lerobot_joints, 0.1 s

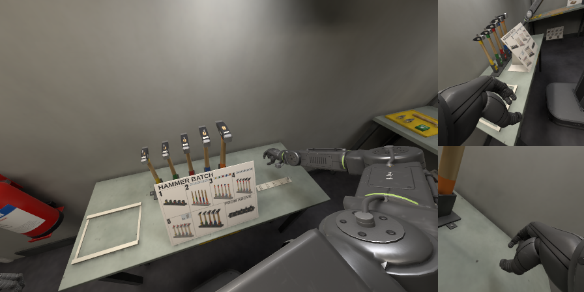R joints 46 77 -88 79 102 1 -6, 492 -501 135, 22 9 -97, 98 -7 21, 15, tips 13 20 104, 12 59 105, 5 36 62, -8 34 56, -18 32 50. L joints 15 90 -43 87 136 -67 -70, 341 442 236, -34 -18 -92, -57 82 4, 23, tips 13 -21 105, 20 -58 105, 5 -57 105, -8 -34 55, -18 -33 49. Torso joints 807. Base. Head -25 44. Camera 127 -35 761, 65 -31 -70, -43 -90 0
{"right_j1.pos": 46.0, "right_j2.pos": 77.1, "right_j3.pos": -88.0, "right_j4.pos": 79.0, "right_j5.pos": 101.6, "right_j6.pos": 1.5, "right_j7.pos": -6.0, "right_grip.pos": 19, "right_thumb_x.pos": 12.6, "right_thumb_y.pos": 19.8, "right_thumb_z.pos": 104.3, "right_index_x.pos": 12.4, "right_index_y.pos": 59.3, "right_index_z.pos": 105.5, "right_middle_x.pos": 5.1, "right_middle_y.pos": 36.2, "right_middle_z.pos": 62.0, "right_ring_x.pos": -8.0, "right_ring_y.pos": 34.1, "right_ring_z.pos": 55.8, "right_little_x.pos": -17.7, "right_little_y.pos": 32.4, "right_little_z.pos": 50.2, "left_j1.pos": 15.2, "left_j2.pos": 90.0, "left_j3.pos": -42.8, "left_j4.pos": 87.2, "left_j5.pos": 135.7, "left_j6.pos": -67.1, "left_j7.pos": -70.3, "left_grip.pos": 29, "left_thumb_x.pos": 12.8, "left_thumb_y.pos": -21.4, "left_thumb_z.pos": 104.7, "left_index_x.pos": 19.6, "left_index_y.pos": -57.5, "left_index_z.pos": 105.4, "left_middle_x.pos": 5.2, "left_middle_y.pos": -57.3, "left_middle_z.pos": 105.3, "left_ring_x.pos": -8.4, "left_ring_y.pos": -34.1, "left_ring_z.pos": 55.0, "left_little_x.pos": -18.2, "left_little_y.pos": -33.4, "left_little_z.pos": 49.4, "t1.pos": 807.4, "forward.pos": 0.0, "left.pos": 0.0, "turn_left.pos": 0.0, "pan.pos": -25.2, "tilt.pos": 44.1}

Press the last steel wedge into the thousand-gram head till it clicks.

{"right_j1.pos": 18.2, "right_j2.pos": 73.6, "right_j3.pos": -58.1, "right_j4.pos": 72.5, "right_j5.pos": 100.5, "right_j6.pos": -3.1, "right_j7.pos": -13.9, "right_grip.pos": 19, "right_thumb_x.pos": 12.6, "right_thumb_y.pos": 19.3, "right_thumb_z.pos": 104.3, "right_index_x.pos": 12.3, "right_index_y.pos": 58.8, "right_index_z.pos": 105.4, "right_middle_x.pos": 4.8, "right_middle_y.pos": 35.8, "right_middle_z.pos": 61.7, "right_ring_x.pos": -8.1, "right_ring_y.pos": 34.1, "right_ring_z.pos": 55.1, "right_little_x.pos": -17.5, "right_little_y.pos": 32.5, "right_little_z.pos": 50.3, "left_j1.pos": 15.2, "left_j2.pos": 90.0, "left_j3.pos": -42.7, "left_j4.pos": 87.2, "left_j5.pos": 135.7, "left_j6.pos": -67.1, "left_j7.pos": -70.3, "left_grip.pos": 29, "left_thumb_x.pos": 12.7, "left_thumb_y.pos": -21.5, "left_thumb_z.pos": 104.7, "left_index_x.pos": 19.6, "left_index_y.pos": -57.7, "left_index_z.pos": 105.4, "left_middle_x.pos": 5.2, "left_middle_y.pos": -56.6, "left_middle_z.pos": 105.2, "left_ring_x.pos": -8.5, "left_ring_y.pos": -34.3, "left_ring_z.pos": 54.9, "left_little_x.pos": -18.0, "left_little_y.pos": -33.5, "left_little_z.pos": 49.0, "t1.pos": 807.3, "forward.pos": 0.0, "left.pos": 0.2, "turn_left.pos": 0.0, "pan.pos": -25.2, "tilt.pos": 44.1}
